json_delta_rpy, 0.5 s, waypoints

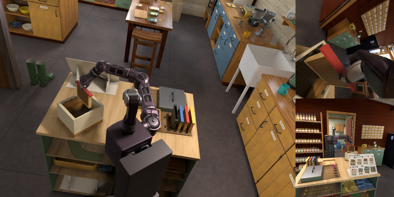R 599 -29 315, 35 5 -94, -13 99 1, 9, tips 13 24 104, 13 54 105, 6 38 53, -9 36 47, -18 35 43. Base. Camera -501 462 1327, 54 -53 -65, -58 -80 17

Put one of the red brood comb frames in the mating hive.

{"arm": {"position": {"x": 2.9, "y": 22.2, "z": -2.8}, "rotation": {"roll": 0.3, "pitch": 0.0, "yaw": 2.3}, "grip": 0.00, "thumb": {"thumb_x": 0.6, "thumb_y": 10.2, "thumb_z": -2.8}, "index": {"index_x": 1.5, "index_y": -11.0, "index_z": -3.3}, "middle": {"middle_x": 0.0, "middle_y": -0.5, "middle_z": 0.6}, "ring": {"ring_x": -0.2, "ring_y": 0.1, "ring_z": -0.4}, "little": {"little_x": 0.4, "little_y": 0.0, "little_z": 0.2}}, "base": {"forward": -0.1, "left": 0.1, "turn_left": 0.0}}
